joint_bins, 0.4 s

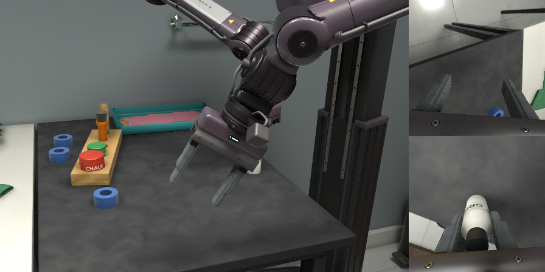R joints 70 19 -124 118 -61 -35 -5, 216 -68 71, 0 0 -100, 16 -99 0, 37. L joints 78 46 -105 89 -36 -10 1, 589 157 161, 39 -30 -87, 70 -52 49, 70. Torso joints 876. Base. Camera 999 654 487, -61 -71 -35, -77 64 2

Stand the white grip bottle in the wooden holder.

134 133 131 136 122 131 132 71 128 128 128 128 128 128 128 161 128 128 128 128
